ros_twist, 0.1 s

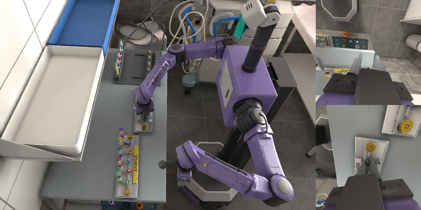R 527 57 49, 0 0 -100, 95 32 0, 13. L 359 440 162, 0 0 -100, 12 99 0, 38. Camera 496 864 1159, -3 -63 -78, -100 0 4

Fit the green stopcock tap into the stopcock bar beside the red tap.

right_twist: {linear: {x: 0.000, y: 0.000, z: -0.070}, angular: {x: 0.00, y: 0.00, z: 0.00}}
right_gripper: {position: 0.007}
left_twist: {linear: {x: 0.000, y: 0.000, z: 0.000}, angular: {x: 0.00, y: 0.00, z: 0.00}}
left_gripper: {position: 0.038}
